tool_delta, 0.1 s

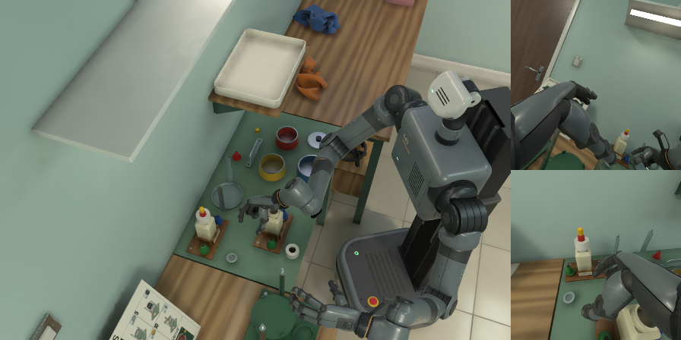R -56 1418 797, -34 83 -45, -70 10 71, 37, tips 16 9 124, 27 83 125, 6 44 74, -13 40 66. L 119 1227 492, -48 31 82, 86 36 37, 96, tips 17 13 122, 29 -106 124, 6 -107 125, -18 -107 121. Base. Camera 1564, -2 81 58, 100 3 0

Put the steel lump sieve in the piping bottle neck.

R499501549498493499499t500499500i500500500m500500500r500500500 L500500500 B500500500
